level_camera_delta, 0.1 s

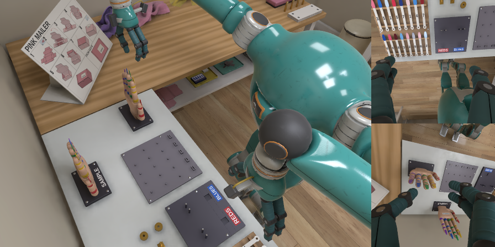R -162 547 721, 10 98 -14, 72 -17 -68, 54, tips 0 -36 146, 12 35 147, -12 35 147. L 144 549 229, 0 100 0, -44 0 90, 126, tips 0 75 145, 12 -74 147, -12 -74 147. Base. Camera 851, 1 79 62, 100 -1 0

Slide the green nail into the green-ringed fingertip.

R518493510510505506501t500500500i500500500m500501500 L500500500 B500500500
